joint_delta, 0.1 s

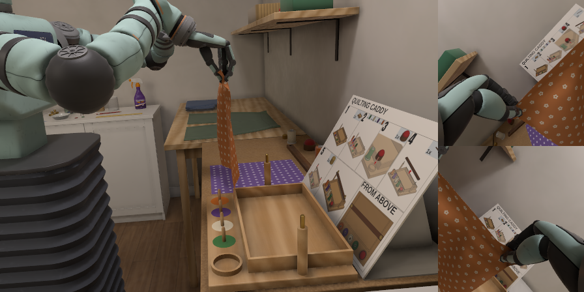R joints 66 42 -43 116 71 -112 97, 520 -88 354, 25 3 -97, 96 12 25, 0, tips 12 34 106, 18 43 106, 4 41 105. L joints 66 45 -45 118 74 -120 109, 517 113 353, 26 1 -97, -97 -3 -26, 0, tips 13 -33 105, 17 -43 106, 4 -44 107. Torso joints 332. Base. Camera 487 -865 424, 2 96 -29, 100 -4 -7

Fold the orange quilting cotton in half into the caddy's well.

R501499499500501497502500t501509497i499494498m500498499 L499502501502501501500500t500492497i500505498m500504497 B508445500
